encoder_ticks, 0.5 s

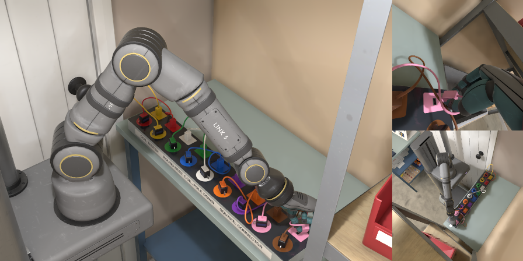R joints 31 26 -16 117 -19 -8 17, 402 -352 933, 3 -17 -98, 73 -67 14, 3, tips 12 28 104, 15 50 106, 5 38 53. Torso joints 583. Base. Camera -251 -778 1838, 48 59 -65, 78 -62 1
2405,2340,1866,3379,1834,1959,2245,3,12,28,104,15,50,106,5,38,53,583,0,0,2048

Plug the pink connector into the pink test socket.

2377,2333,1836,3422,1717,1856,2109,0,14,42,99,16,36,100,5,38,53,583,0,0,2048
